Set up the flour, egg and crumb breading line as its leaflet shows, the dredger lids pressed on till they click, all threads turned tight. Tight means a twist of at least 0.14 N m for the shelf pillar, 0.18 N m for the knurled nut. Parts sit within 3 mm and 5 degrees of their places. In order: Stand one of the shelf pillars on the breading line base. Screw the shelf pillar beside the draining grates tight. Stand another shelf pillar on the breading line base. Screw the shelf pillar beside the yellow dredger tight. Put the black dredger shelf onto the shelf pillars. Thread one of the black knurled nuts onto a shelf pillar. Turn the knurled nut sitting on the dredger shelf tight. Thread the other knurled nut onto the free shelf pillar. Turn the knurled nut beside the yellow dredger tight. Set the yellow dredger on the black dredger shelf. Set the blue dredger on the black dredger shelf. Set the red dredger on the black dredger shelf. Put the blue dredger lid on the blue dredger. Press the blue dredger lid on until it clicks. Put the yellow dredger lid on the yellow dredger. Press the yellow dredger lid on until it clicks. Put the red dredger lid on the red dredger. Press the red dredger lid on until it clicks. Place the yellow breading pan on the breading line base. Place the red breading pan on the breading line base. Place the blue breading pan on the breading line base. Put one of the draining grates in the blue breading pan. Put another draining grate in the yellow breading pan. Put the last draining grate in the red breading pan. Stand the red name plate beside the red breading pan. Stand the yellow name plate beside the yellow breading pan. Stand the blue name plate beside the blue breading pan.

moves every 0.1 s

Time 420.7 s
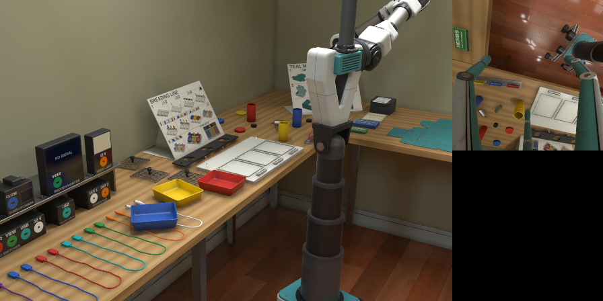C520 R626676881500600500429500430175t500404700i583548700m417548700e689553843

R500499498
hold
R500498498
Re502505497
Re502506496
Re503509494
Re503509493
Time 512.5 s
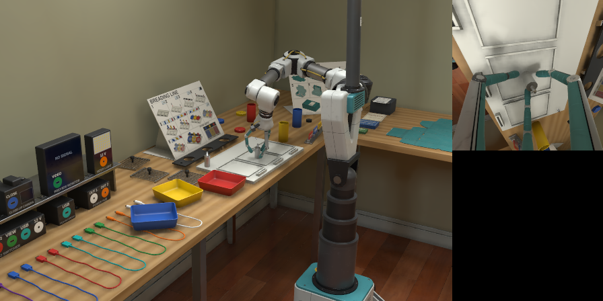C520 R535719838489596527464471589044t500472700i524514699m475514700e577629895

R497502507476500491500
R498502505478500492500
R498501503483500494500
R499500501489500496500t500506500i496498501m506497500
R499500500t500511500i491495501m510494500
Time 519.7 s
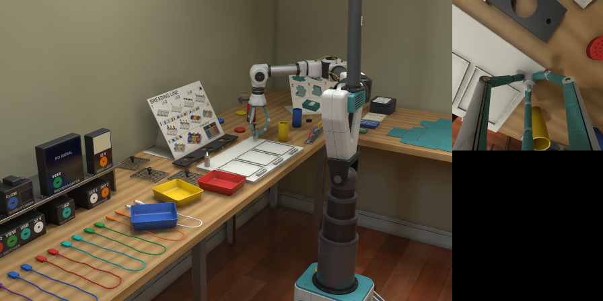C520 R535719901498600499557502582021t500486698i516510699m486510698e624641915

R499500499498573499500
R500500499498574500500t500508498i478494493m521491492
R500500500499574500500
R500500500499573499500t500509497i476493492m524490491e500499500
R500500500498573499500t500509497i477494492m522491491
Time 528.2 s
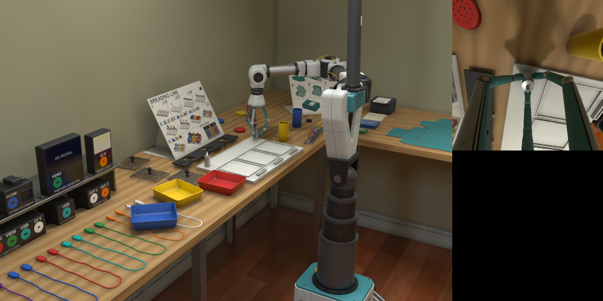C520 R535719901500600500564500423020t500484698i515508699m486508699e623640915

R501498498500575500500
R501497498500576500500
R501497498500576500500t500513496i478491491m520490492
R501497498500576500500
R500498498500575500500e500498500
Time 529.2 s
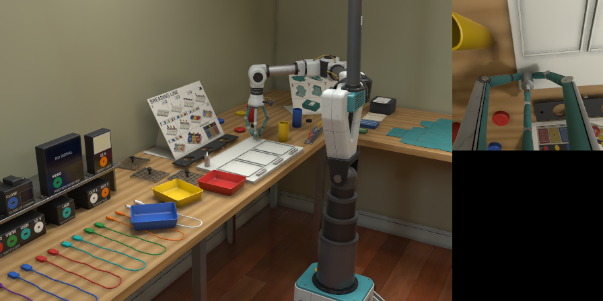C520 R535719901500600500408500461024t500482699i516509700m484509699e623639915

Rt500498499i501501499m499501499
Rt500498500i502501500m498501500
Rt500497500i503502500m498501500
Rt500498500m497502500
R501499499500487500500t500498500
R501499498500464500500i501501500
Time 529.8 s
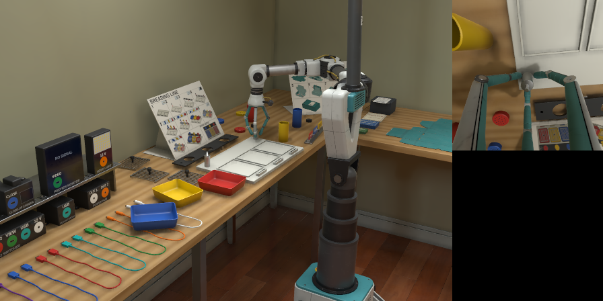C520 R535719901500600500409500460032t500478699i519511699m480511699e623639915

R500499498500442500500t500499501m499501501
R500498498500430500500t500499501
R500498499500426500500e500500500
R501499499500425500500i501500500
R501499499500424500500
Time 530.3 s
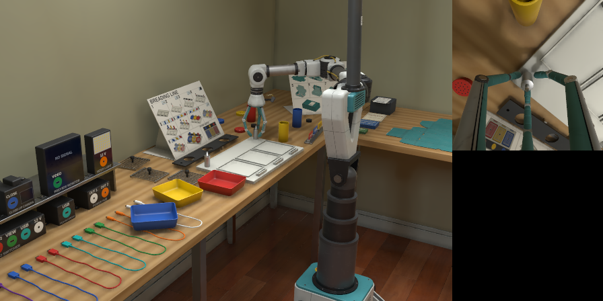C520 R535719901500600500478500402034t500476700i520512699m479512700e623639915

R500498499500424500500
R500498499501424500500e500500500
R500499498501425500500
R500499498500425501500
R501499498500425500500
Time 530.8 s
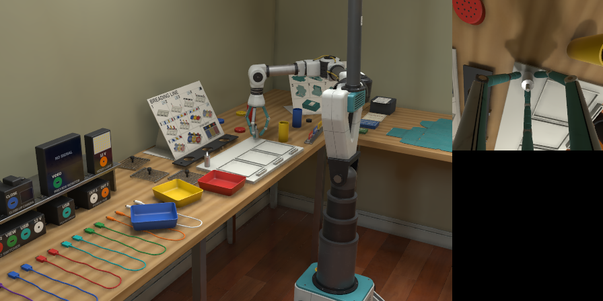C520 R535719901500600500569500428035t500476700i521511699m479512700e623640915

R501499499500425500500
R501499499500425500500e500500500
R500498499500424500500
R500498499500424500500
R500499498500424500500
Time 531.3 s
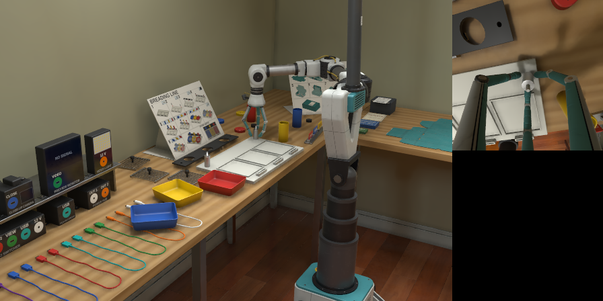C520 R535719901500600500592500538035t500476700i521511699m479512700e623640915

R500499498500425500500e501500500
R500499498500425500500
R500498499500425500500
R501499499500425500500
R501499499500425500500
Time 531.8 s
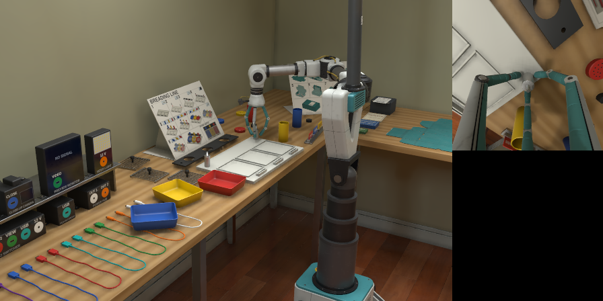C520 R535719901500600500510500600035t500476700i521511699m479512700e623640915

R501498499500425500500e503500501
R500498498500424500500
R500498498500424500500t500505500i496498501m505497500
R500499499500424500500
R500498499500438500500t500505500i496498500m505497500
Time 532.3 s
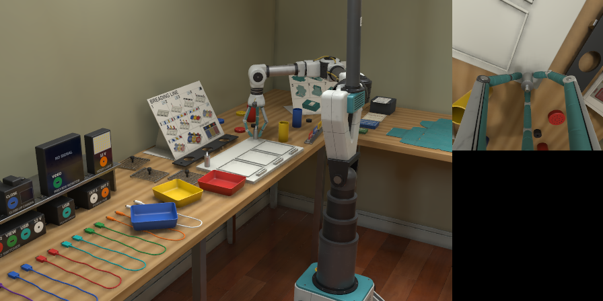C520 R535719901500600500416500554027t500480700i518510700m483510700e623641915

R500499499500461500500t500503499i496498498m505498498
R500499498t500509497i489494496m512494496
Rt500510497i488493496m513493495
R500498498t500510497i488493496m514493495
Rt500510497m515493495
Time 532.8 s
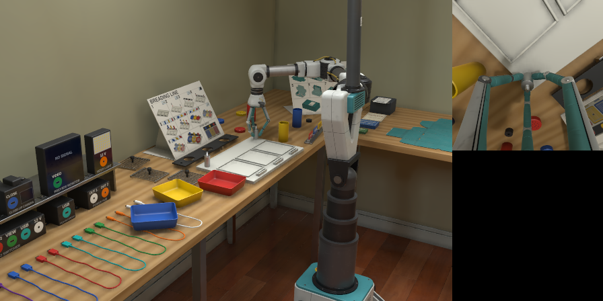C520 R535719901500600500403500523021t500483699i514508699m484508699e623641915

R500498498500504500500e502497500
R500498498500524500500t500509497i490493496m514493495
R500498499500547500500
R500498498500565500500
R500498498500573500500t500511496i487494495m515491494
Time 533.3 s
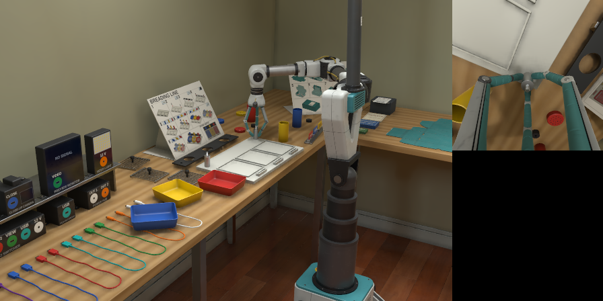C520 R535719901500600500427500569021t500483699i515507699m485509699e623640915

R500498498500575500500t500509497i488495496m513492495e501499500
R500498499500575500500t500510497i487494496m514491495
R500498499501575500500m514490494
R500498499501575500500i487493495
R500498499500576500500i487494495
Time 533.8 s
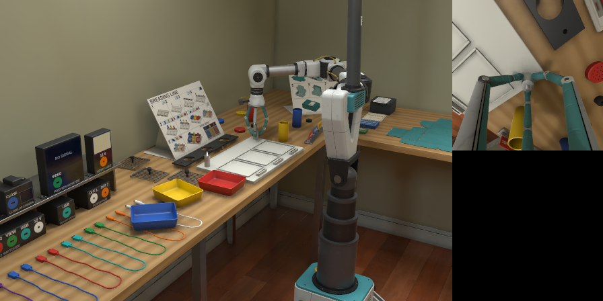C520 R535719901500600500527500596021t500484698i515508699m485509699e623640915

R500498499500576501500e501499500
R501498499500576501500
R501498498500575500500
R501498498500575500500
R501498498500575500500e500499500
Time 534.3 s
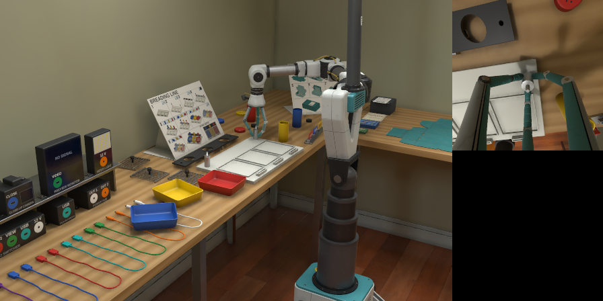C520 R535719901500600500595500532021t500484698i515508699m485509699e623640915

R501498498500575500500
R501498498500576500500
R500498498500576500500i485494495m513490495
R500498498500576500500
R500498498500575500500e500499500
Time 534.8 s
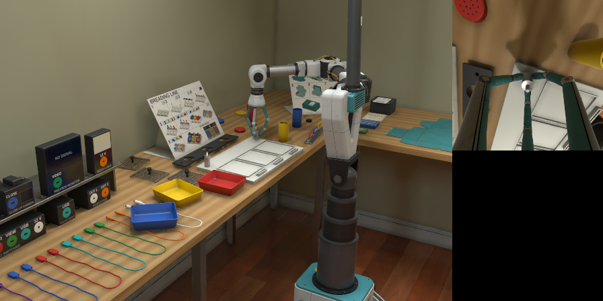C520 R535719901500600500572500430021t500483699i515508699m485508699e623640915

R501498498500575500500
R500498498500575500500
R500498498500575500500
R500498498500575500500e500499500
R500498498500576500500
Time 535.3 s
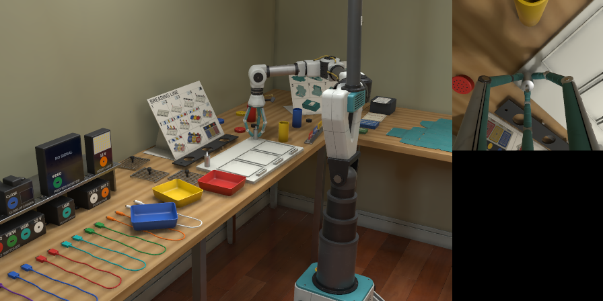C520 R535719901500600500462500407021t500483699i515508698m485508699e623640915

R500498498500576500500t500510497i486495495m513490495
R500498498500572500500t500507498i490496497m510492497
R500498498500551500500t500503499i497499499m503498499
R500498498500528500500t500499500i501500500m500501500
Rt500499500i501501500m499501500
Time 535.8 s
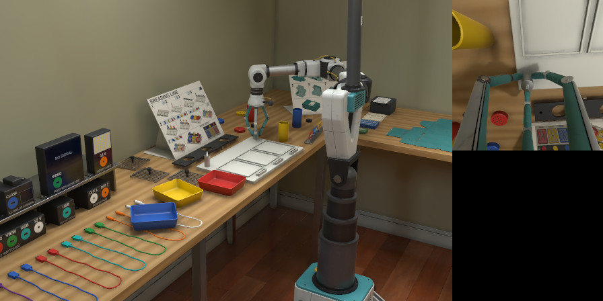C520 R535719901500600500408500460024t500481699i516508699m484509700e623640915

Rt500499500i502501500m499501500
Rt500498500i502502500m498501500
Rt500497500i503502500m498501500
hold
Rt500498500i502501500m498501499
Ri501501500
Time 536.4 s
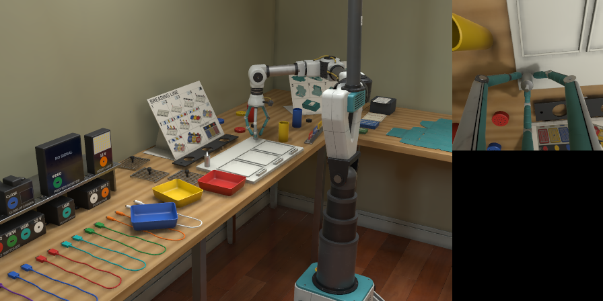C520 R535719901500600500408500461032t500477699i519511699m481511699e623640915

R500499499500496500500i501501501m498501500
R500499499500476500500t500499501
R500499499500452500500e501499500
R501499499500434500500t500499500
R501499499501427500500
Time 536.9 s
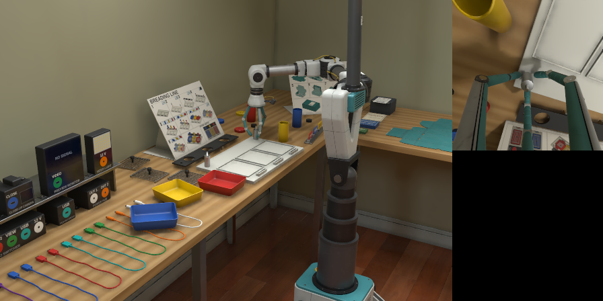C520 R535719901500600500432500427034t500476700i520511700m479511699e623640915

R500498499500426501500
R500499499500425500500
R500499499500425500500e500500500
R501499498501424500500
R500498498501425500500
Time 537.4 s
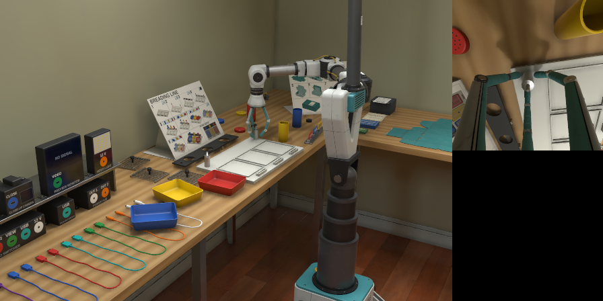C520 R535720901500600500543500410035t500476699i520511700m479511699e623640915

R501498498500425500500
R500499499500425500500
R500499499500424500500e501500500
R501499499500424500500
R501498499500424500500
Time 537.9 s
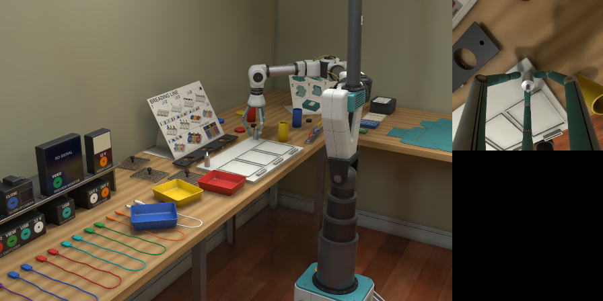C520 R535719901500600500600500496035t500476699i520511700m479511699e623640915

R501499498500425500500
R500499499500425500500
R500498499500425500500e503500501
R500498498500425500500
R500498498500424500500
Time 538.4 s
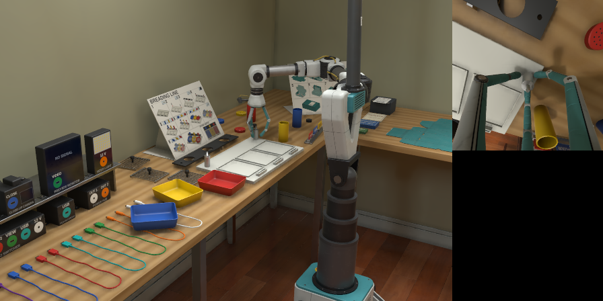C520 R535719901500600500559500581035t500476699i520511700m479511699e623640915

R500499498500424500500
R500498499500424500500e502500500
R501499499500425500500
R500499499500425500500
R501499498500425500500t500502500i497499500m502499500
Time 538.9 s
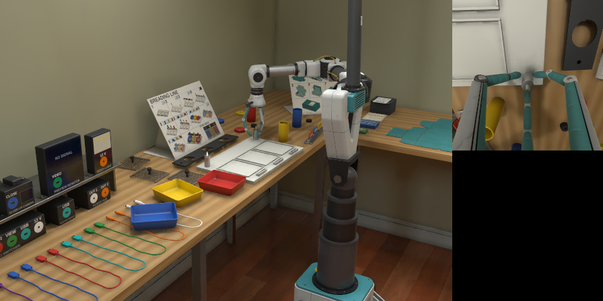C520 R535719901500600500456500590035t500476699i520511700m479511699e623640915

R500499499500425500500t500504500i495497500m504498500e500500500
R500498499500429500500t500504500m504498500
R500498499500449500500t500504500i497498500m504498500
R501499498500472500500i496498499m503498499
Rt500511496i485491494m514492495
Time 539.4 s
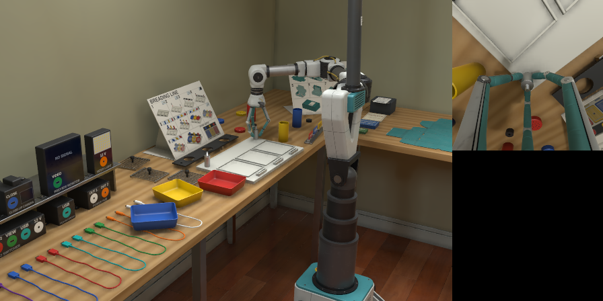C520 R535719901500600500403500524024t500481699i515509700m484509699e623640915

Rt500518494i477486490m523488491
hold
Rt500515495m522488491
Ri479486491
Rt500514495i480486491m521489491
Rm520489492
R501499499t500513496
hold
Rt500514495i479486491m521489491
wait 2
R501498499500524500500t500515495i478485490m523488491
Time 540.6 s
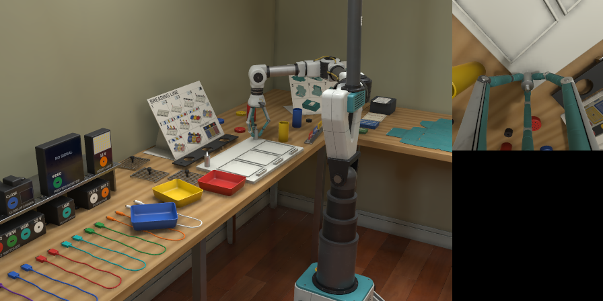C520 R535720901500600500403500523020t500483698i514509699m486508698e623640915

R501498499500548500500t500516494i477484489m524487490
R501499499500567500500i476484489
R500499499500573500500i475486489m521485490e500499500
R500498499500575500500
R500498499500576500500t500517494i473486488m521484490
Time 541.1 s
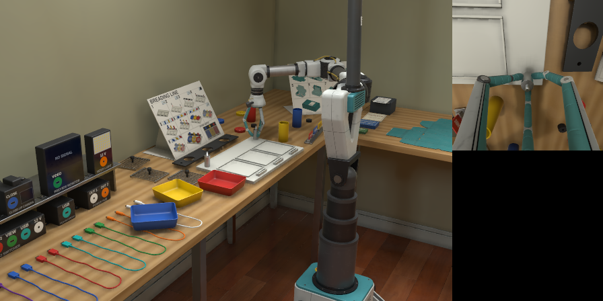C520 R535720901500600500452500588020t500483698i515507699m487509698e623640915

R501499499500576500500t500519494i472486488m523484490
R501498499500575500500t500520493i471485487m524484489
R501498499500575500500e500499500
R501498499500575500500t500519493i472486487
R501498499500576500500
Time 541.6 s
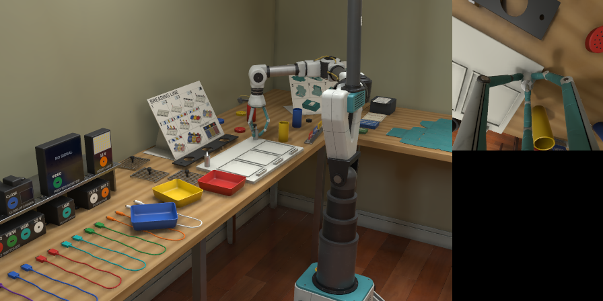C520 R535720901500600500556500583020t500483698i514507699m487508698e623640915

R501499499500576500500
R501499499500576500500e500499500
R501498499500576500500
R501498499500575500500t500521493i471486487m525483488
R500498499500575500500i471485487m526483488
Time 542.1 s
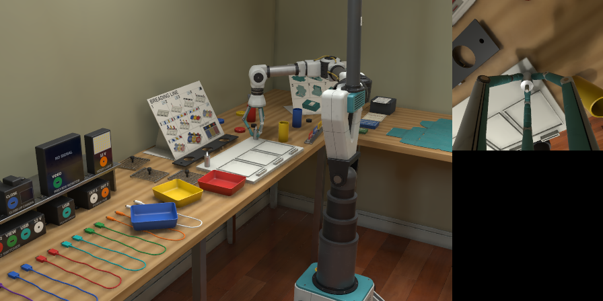C520 R536720901500600500598500478020t500483698i513508699m486508698e623640915

R500498499500575500500
R500498499500576500500e500499500
R501499499500576500500t500520493i473485488m526484488
R501499499500576500500
R501498499500576500500t500519493i474485488m525484488
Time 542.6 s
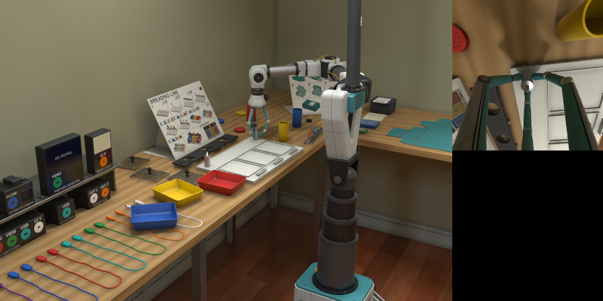C520 R535720901500600500526500403020t500483698i513508699m485508699e624640915

R500498499500576500500e500499500
R500498499500575500500
R500498499500575500500
R501498499500575500500t500519494i473484488m526483488
R501498499500572500500t500514495i479487491m520487491
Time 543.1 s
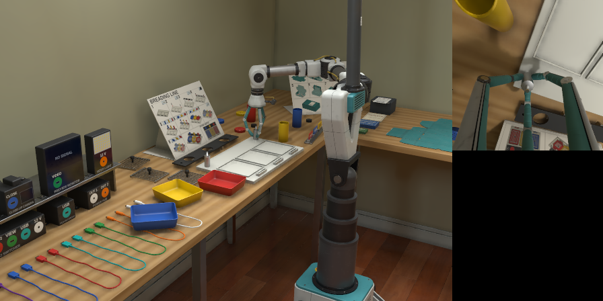C520 R535720901499600500434500425020t500483698i513508699m486508699e623640915

R501498499500552500500t500505499i493496498m507495498e500499500
Rt500499500i500501500m499500500
Rt500499500i501501500
Rt500498500m498500500
Rt500497500i501500500m498500500
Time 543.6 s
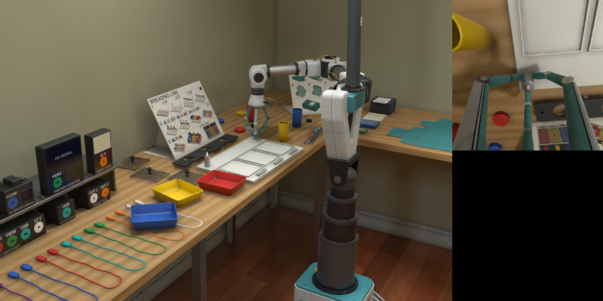C520 R535720901500600500408500461025t500481698i516510699m483510699e624639915

Ri501501500m498500500
Rt500500499i501501499
R500499498500497500500t500501500
R500499499500478500500t500499501i503501500m498501500
R500499499500455500500t500497502
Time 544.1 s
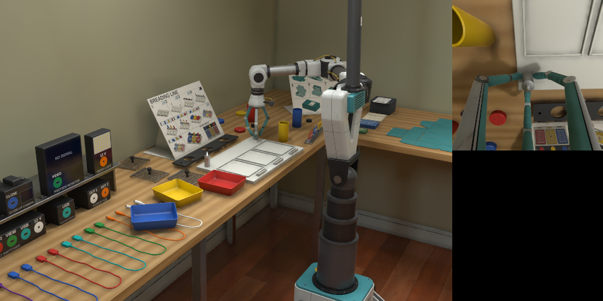C520 R535720901500600500413500450030t500479698i518511699m481511699e623640915

R500499499501438500500t500497501i503501501m498501500
R500499499501431500500m499501500e500500500
R500498498501430500500t500499500
R500498498500429500500
R500498498500429500500
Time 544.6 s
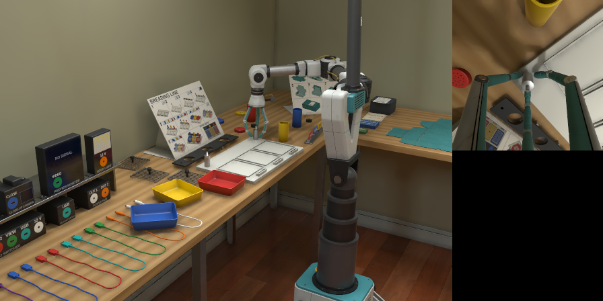C520 R535720901500600500494500400034t500477699i520512700m480512699e623640915

R501499499500429500500
R501499499501429500500e501500500
R501499499501429500500
R500499499501429500500
R500498498500429500500
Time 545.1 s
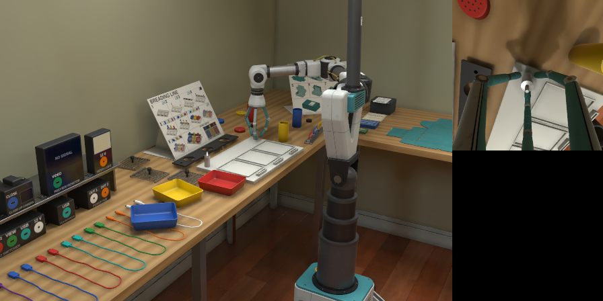C520 R535720901500600500582500443034t500477699i520512700m480512699e623640915

R500498499500429500500
R501499499500429500500e501499500
R501499499501429500500
R500499498501429500500
R500499498500429500500
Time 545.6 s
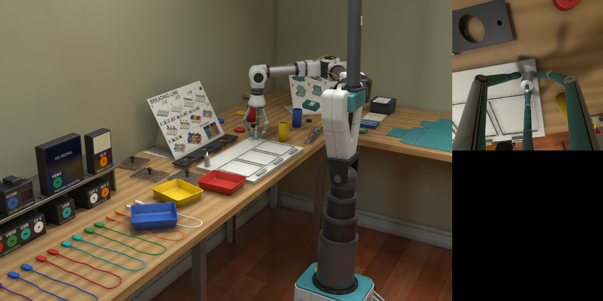C520 R535720901500600500591500540034t500477699i520512700m480512699e623640915

R500499498500429500500
R501499499500429500500
R501498499500429500500e500499500
R500498499500429500500
R500498499500429500500t500502500i498498500m502499500
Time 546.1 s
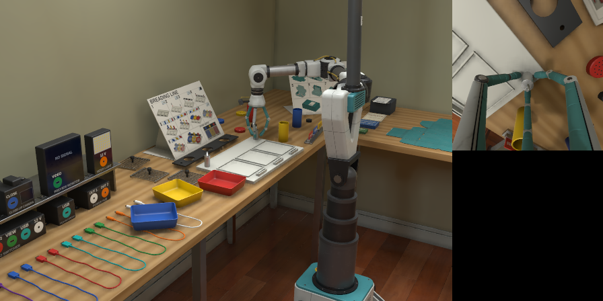C520 R535720901500600500523500597034t500477699i520512700m480512699e623640915

R500499498500429500500t500504500i496497500m504498500
R501499498500433500500i496497500
R501499498500452500500t500504500i495498500m504498500
R500498499500474500500t500504500i496498500m504498500
R500498499t500503499i494496498m504497499
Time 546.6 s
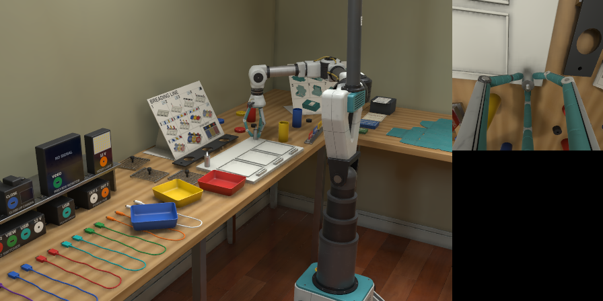C520 R535720901500600500444500583024t500482699i516510700m485509700e623641915

Rt500511496i484489493m515491494
Rt500518493i476485489m523487490
Rt500516494i478486490m521489491
R501498498501512500500
R500498499501534500500i478486490e500496500
R500498499500555500500t500516495i477486490m521489491
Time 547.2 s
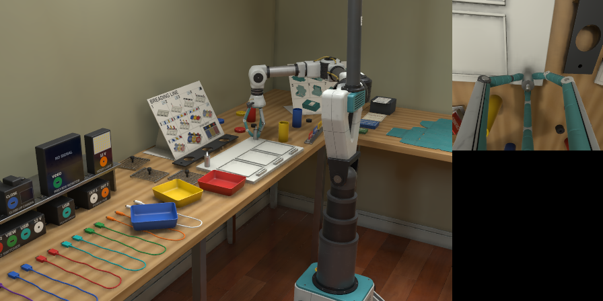C520 R535720901500600500454500589020t500484698i515509699m487508698e623641915

R500498499500567500500
R500498499500571500500t500517494i476486489m522488490
R500498499500572500500
R500498499500572500500t500518494i475485489m523488490
R500498499500572500500t500522492i471483487m527486488e501499500
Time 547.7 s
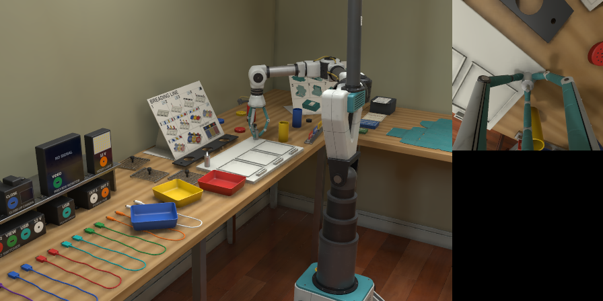C520 R535720901500600500549500587020t500483698i514509699m486508698e623641915

R500498499501572500500t500525490i468481484m531484485
R500498499501572500500t500526490i466480483m532483484
R501498499501572500500t500525490i467480483
R501498500500572500500e501499500
R501498500500564500500
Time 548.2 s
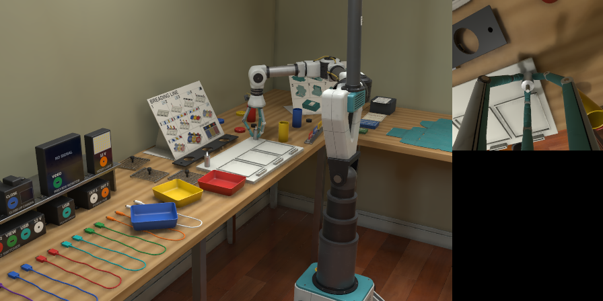C520 R535720901500600500600500502020t500484698i514509699m486508698e623641915

R501498500500550500500
R501498499501536500500t500525490i467479482m533483483
R501498500501528500500
R501498499500525500500
R501498500500525500500t500526490i465479482m534481483
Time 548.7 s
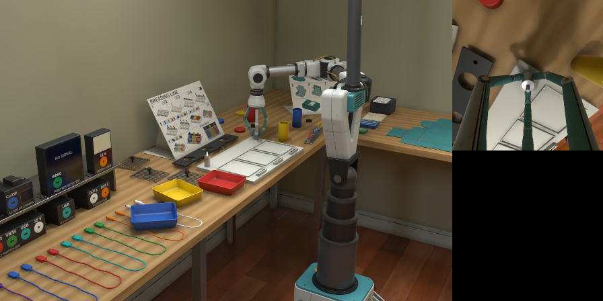C520 R535720901500600500587500450020t500484698i515508699m487508698e623640915

R502498500500525500500i464479481
R502498500500525500500i463481481m532479482
R502498500500525500500i462482482m531478483
R502498500500525500500i462484482m530477484
R502498500501525500500
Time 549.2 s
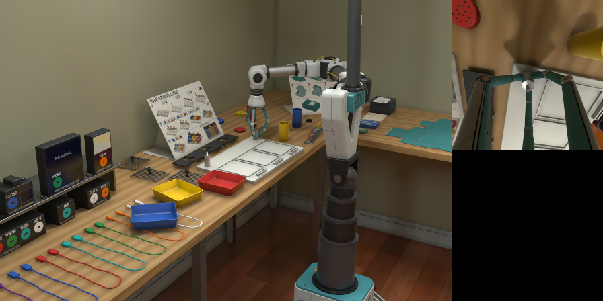C520 R535720901500600500563500423020t500484698i516506699m489510698e623641915

R502498500501525500500t500525490i461486482m528476484e500497500
R502498500500522500500
R502498500500517500500i461488482m526474484
R502498500500512500500
R502498500500510500500i460489482m525472484
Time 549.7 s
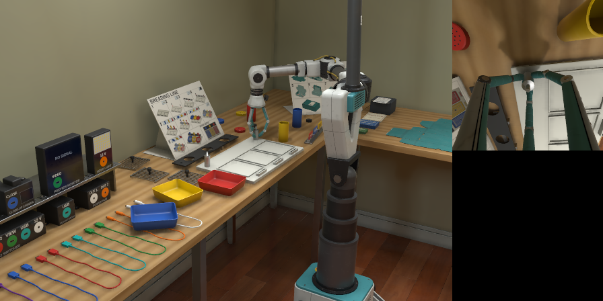C520 R535720901500600500536500407020t500484698i517506699m490512698e623640915

R502498499500509500500
R502498499500509500500i459490481m525471483
R502498499500509500500
R501498499500498500500t501525490i458491481m524469483
hold
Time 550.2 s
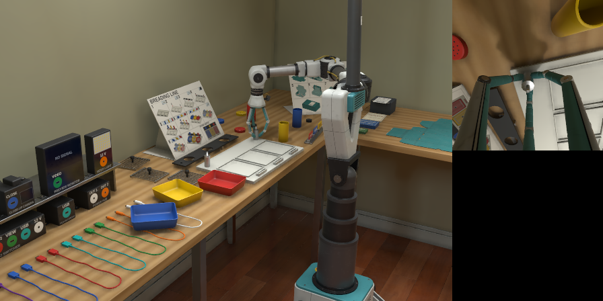C520 R535720901500600500526500404019t500484698i516505698m489512698e623640915

Rt501525490i458493482m525467483
hold
Rt501525490m525466482
Rt500513496i479494493m515485493
Rt500501500i500499500m501500500
Rt500499500i501500500m499500500
R500499498t500498500i500501500m498500500
Rt500498500i500501500m498500500
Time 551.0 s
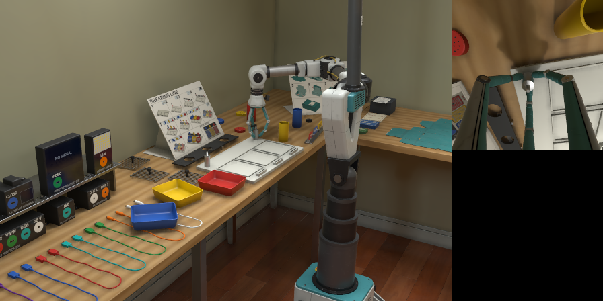C520 R535720901500600500531500405026t500481698i518507699m486513699e623640915

Rt500498500i501502500m498500500
Rt500498500m498501500
Rt500499500i501502499
Rt500499500i502502499m496500500
Rt500498501i502503500m496499500
Rt500497501m496499501
Rt500497501i501502501m497499501
hold
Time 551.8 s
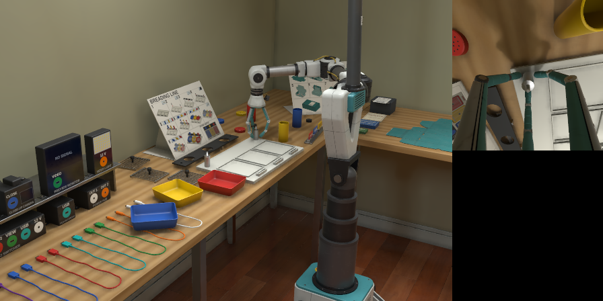C520 R535720901500600500531500405035t500477699i521512699m480513700e623640915

hold
R500485499
R500471498
R499453498500499500500
R496447495500498500500
